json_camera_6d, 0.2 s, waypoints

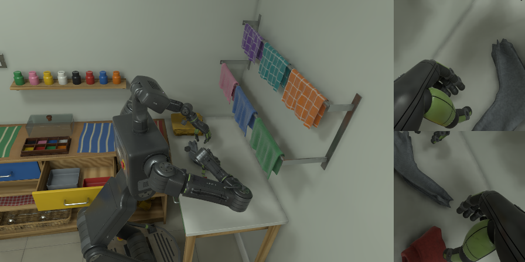R 60 213 1568, -7 78 63, 57 -49 67, 67, tips 14 6 125, 21 88 126, 4 88 125, -13 88 122, -28 91 109. L 29 59 1789, -2 81 59, -95 -20 23, 30, tips 15 -24 125, 21 -70 126, 4 -69 125, -13 -70 122, -28 -72 109. Base. Camera 1383, 10 -79 -60
{"right": {"position": [0.060, 0.213, 1.568], "rotation": [-0.821, -0.402, 0.406, 0.567, -0.485, 0.666], "gripper": 0.067, "thumb": [0.014, 0.006, 0.125], "index": [0.021, 0.088, 0.126], "middle": [0.004, 0.088, 0.125], "ring": [-0.013, 0.088, 0.122], "little": [-0.028, 0.091, 0.109]}, "left": {"position": [0.029, 0.059, 1.789], "rotation": [-0.305, 0.551, -0.776, -0.952, -0.197, 0.234], "gripper": 0.030, "thumb": [0.015, -0.024, 0.125], "index": [0.021, -0.070, 0.126], "middle": [0.004, -0.069, 0.125], "ring": [-0.013, -0.070, 0.122], "little": [-0.028, -0.072, 0.109]}, "base": [0.000, 0.000, 0.000]}

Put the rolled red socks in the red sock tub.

{"right": {"position": [0.049, 0.220, 1.561], "rotation": [-0.880, -0.345, 0.326, 0.468, -0.518, 0.716], "gripper": 0.079, "thumb": [0.015, 0.000, 0.125], "index": [0.021, 0.094, 0.126], "middle": [0.004, 0.094, 0.125], "ring": [-0.013, 0.095, 0.122], "little": [-0.028, 0.096, 0.107]}, "left": {"position": [0.030, 0.059, 1.790], "rotation": [-0.298, 0.554, -0.777, -0.954, -0.192, 0.229], "gripper": 0.031, "thumb": [0.015, -0.024, 0.124], "index": [0.021, -0.070, 0.126], "middle": [0.004, -0.069, 0.125], "ring": [-0.013, -0.069, 0.122], "little": [-0.028, -0.071, 0.110]}, "base": [-0.001, 0.000, 0.000]}
